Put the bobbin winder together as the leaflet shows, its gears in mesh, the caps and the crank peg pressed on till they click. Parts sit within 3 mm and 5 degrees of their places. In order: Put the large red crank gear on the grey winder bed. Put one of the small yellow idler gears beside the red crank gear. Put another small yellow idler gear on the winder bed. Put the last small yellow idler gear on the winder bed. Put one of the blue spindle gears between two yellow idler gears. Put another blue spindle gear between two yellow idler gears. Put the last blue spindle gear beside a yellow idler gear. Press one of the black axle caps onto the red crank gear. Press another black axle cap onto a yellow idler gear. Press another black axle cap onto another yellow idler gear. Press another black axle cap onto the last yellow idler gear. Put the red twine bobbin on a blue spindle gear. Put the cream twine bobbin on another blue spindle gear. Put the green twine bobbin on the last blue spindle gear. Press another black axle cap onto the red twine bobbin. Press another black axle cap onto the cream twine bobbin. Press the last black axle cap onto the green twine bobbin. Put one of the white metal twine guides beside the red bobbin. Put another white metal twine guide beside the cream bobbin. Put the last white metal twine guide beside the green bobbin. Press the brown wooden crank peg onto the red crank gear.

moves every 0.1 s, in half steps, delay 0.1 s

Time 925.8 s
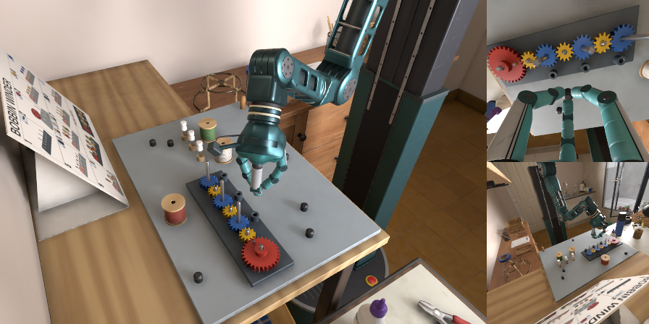C541 R509633379500600500521500598013t500485651i513507651m488507651e552604437

R500468394499504502500
R500474403497504501500
R502482419498504499500
R500496447
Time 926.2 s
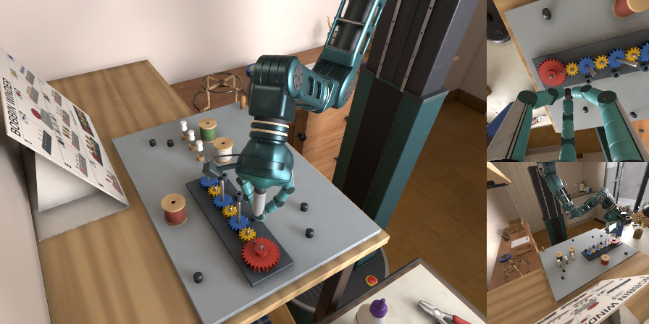C541 R510627357501600500524499597013t500485651i513507651m488507651e547596422

R498508475499502502500
hold
R500502500
hold
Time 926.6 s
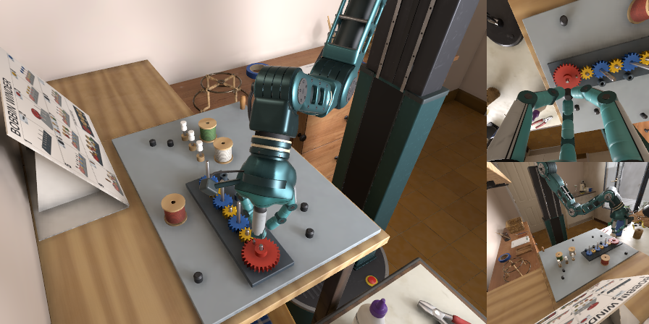C541 R509628352500600501525499597013t500485651i513507651m488507651e547595420

hold
hold
R500530500500500496500
R499554497500500491500
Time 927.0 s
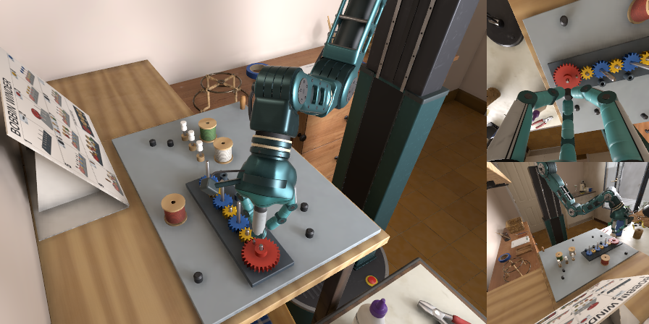C541 R510630352501600500525499597013t500485651i513507651m488507651e547596421

R498552499
R498532499
R500526500500500500500
R502524501
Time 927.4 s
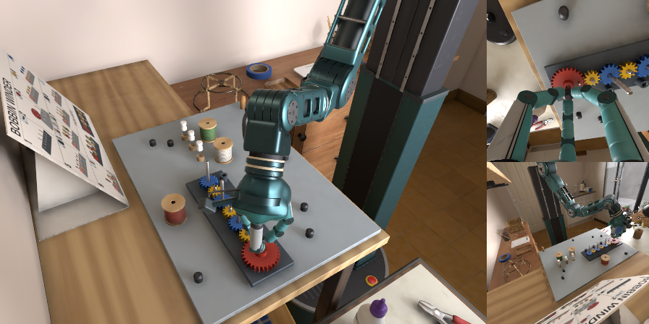C541 R509638352504600501525498597013t500485651i513507651m488507651e547596422

R502516501
hold
hold
hold
R500504500t500514493i483490490m517489488
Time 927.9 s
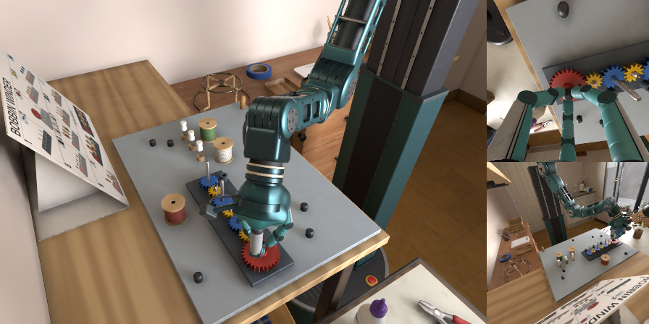C541 R509641352504600501525498597013t500485651i513507651m488507651e548597422

R500508500t500524485i471483478m529483476
R500512500t500529480i466480470m535480468
R500518500i466480469
R500518500i467480470m534480469
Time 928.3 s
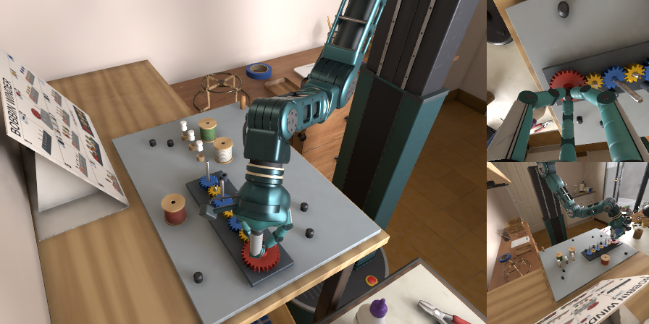C541 R509641352504600500525499597010t500487650i512507650m488507650e547597422

hold
R502502501t500527482
R502490501
R500488500
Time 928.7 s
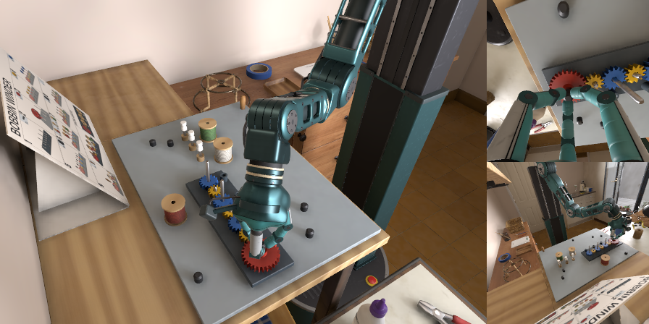C541 R509641352504600500525499597010t500487650i512507650m489507650e548597422

hold
hold
hold
Rt500515492i481489488m520489487
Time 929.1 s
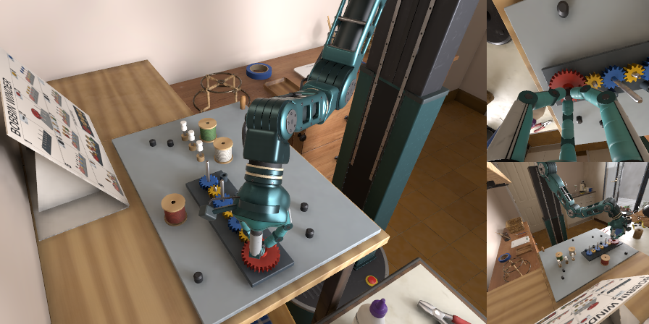C541 R509641352504600501525498597010t500487650i512507650m488507650e548597422

Rt500501500i499500500m501500500
Rt500499500i501500500m499500500
Rt500499499i501500499m499500499
Rt500498499i501500499m499500499
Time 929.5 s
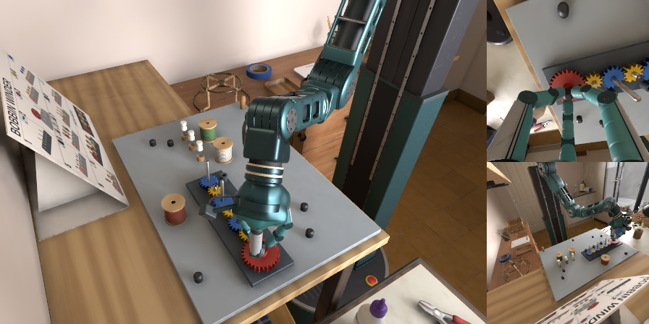C541 R509640352504600500525499597013t500486651i513508651m487508651e547596422

Rt500496500i502501500m497502500
Rt500494501i505503501m495503501
Rt500494502i505503502m495503502
Rm496502501
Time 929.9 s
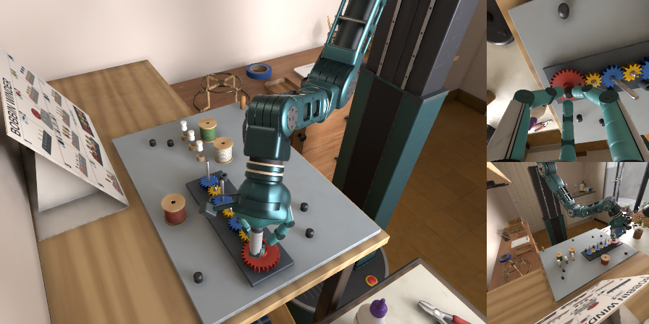C541 R509640352504600500525499597021t500481651i516509651m484509651e547597422

Rt500497501i503502501
R504484502m498501500
R505454502500498500500
R526448514500492500500
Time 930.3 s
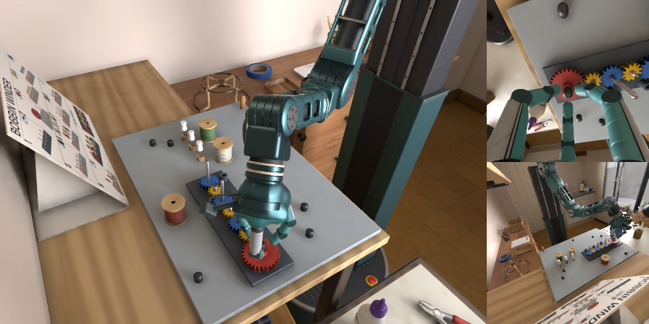C541 R510638352504600500525499597029t500477652i520511652m480511652e547596422

R560474536499482502500
R586512552498474504500
R591538555500470504500
R582550551501472503500
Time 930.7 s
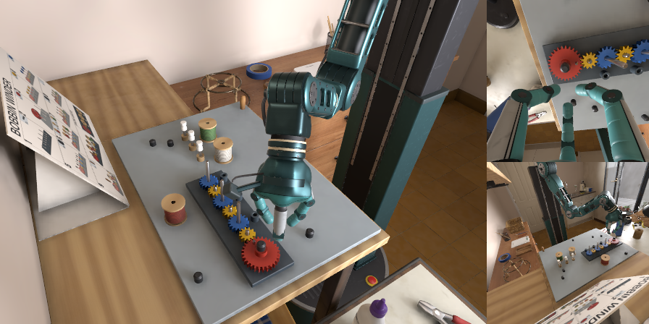C541 R523634360502600499511500599030t500477652i520512652m480512652e556604432

R571552541501476503500
R548544529500482500500
R526534516
R508520506500496500500
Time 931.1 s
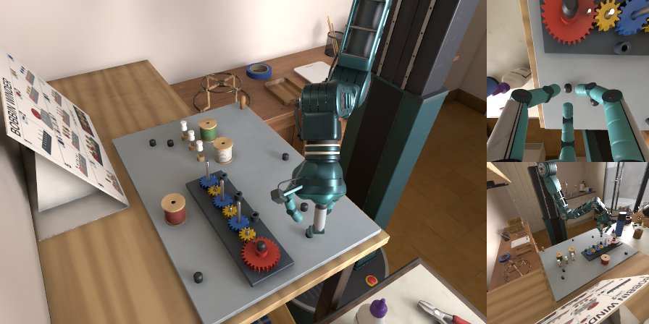C541 R536644368500600500495500600030t500477652i520512652m480512652e564608441

R502510501
hold
hold
hold
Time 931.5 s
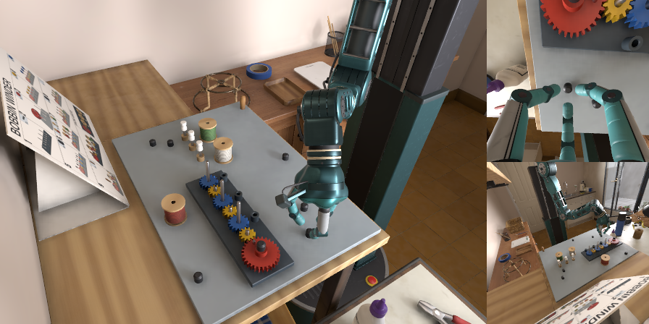C541 R536646368500600500494500600030t500477652i520512652m480512652e564608442

hold
R500516500
R501532498501502498500
R502530501
R500516500
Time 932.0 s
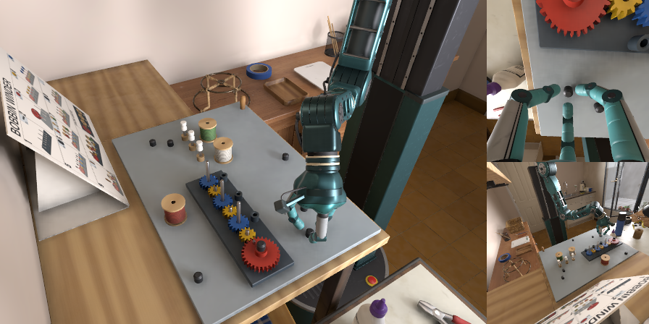C541 R536651368501600500495500600030t500477652i520512652m480512652e564608442

hold
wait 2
Rt500505500i496497500m504498500
Rt500511500i491495500m509495500
Rt500508500i493496500m507496500
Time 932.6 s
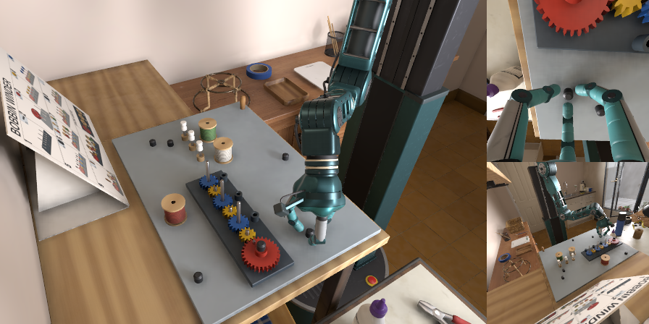C541 R536651368501600500495500600025t500480652i518511652m482511652e564608443

Rt500503498i495497498m505497498
Rt500506497i491495495m508495496
Rt500509496i489494494m510494494
R494486499t500508497
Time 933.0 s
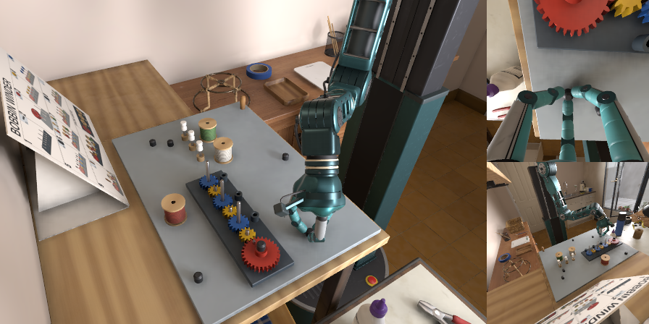C541 R536651368501600500495500600013t500486651i513507652m487508651e564608443

R479458497
R457438493
R430430490500502500500
R411432488m509495496
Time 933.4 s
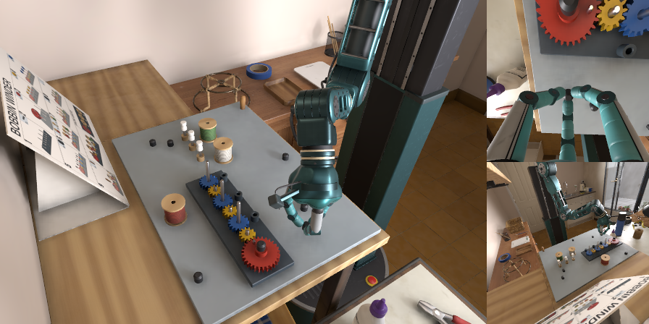C541 R530642367500600500495500600012t500486652i513507652m487507651e559606437

R404436485500500500500
R406444485
R415454488500498500500
R438470491
